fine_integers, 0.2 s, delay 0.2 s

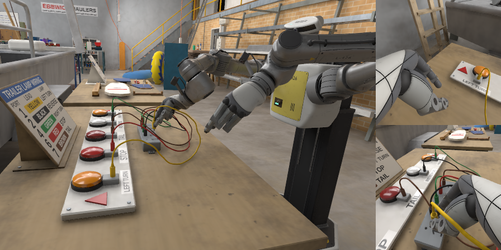R 755 82 102, 59 1 -80, 1 -100 0, 1, tips 16 38 134, 17 62 135, 7 49 68, -11 46 60. L 670 419 189, 45 -39 -80, -65 -76 0, 13, tips 15 -30 135, 16 -71 135, 7 -47 80, -11 -43 71. Base. Camera 909 984 370, -29 -91 -29, -96 28 5
75468,8220,10219,-29802,-94,-9799,143,1648,3810,13437,1709,6242,13539,674,4904,6804,-1118,4625,6024,66950,41896,18900,26182,-9665,8669,1266,1518,-3034,13467,1640,-7118,13541,700,-4723,8029,-1064,-4337,7128,0,0,0

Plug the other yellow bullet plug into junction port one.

78263,8193,7705,-29698,-56,-9890,0,1955,6349,12421,2203,3839,12441,669,4909,6824,-1116,4571,6047,66956,41896,18894,26173,-9667,8673,1261,1515,-3030,13468,1607,-7101,13532,693,-4741,8039,-1066,-4376,7144,0,0,0
